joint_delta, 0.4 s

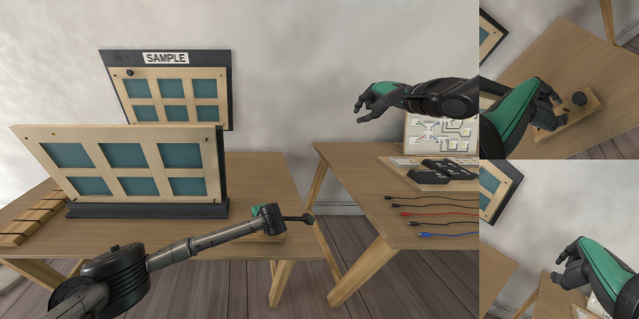R joints 52 71 -23 111 49 -54 33, 598 -349 1187, 59 1 -81, 81 2 59, 8, tips 15 31 124, 15 64 125, 6 43 74, -10 40 66, -21 39 60. L joints 54 6 -75 85 12 -82 72, 490 -98 801, 1 0 -100, -100 2 -1, 13, tips 15 -27 125, 15 -67 126, 7 -44 74, -10 -40 66, -21 -39 60. Torso joints 265. Base. Head 0 28. Camera 137 0 1337, 83 0 -56, 0 -100 0

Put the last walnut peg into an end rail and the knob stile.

R500500500500500500500499t501500500i500500500m500500500r500501499l500500500 L490494497471492523504487t500490500i502512500m500500500r500500500l500500500 B500500500
